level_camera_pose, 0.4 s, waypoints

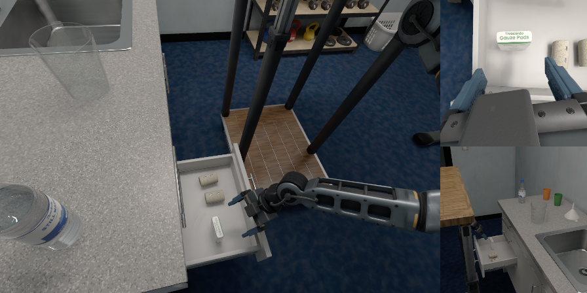R 119 698 188, -49 86 -12, -41 -11 90, 94. Camera 858, 7 83 55, 100 -8 0
R530675297451586488459489590094

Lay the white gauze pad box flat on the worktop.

R526676296449585485472501596094
